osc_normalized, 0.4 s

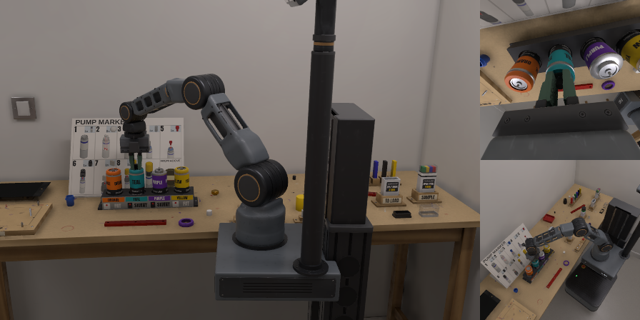R 475 -344 147, 0 0 -100, -99 -11 0, 13. Base. Camera 130 1247 647, -1 -96 -29, -100 1 1

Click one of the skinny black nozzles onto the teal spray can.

[-0.006, 0.003, 0.038, 0.000, 0.000, 0.000, 0.51, 0.000, 0.000, 0.000]
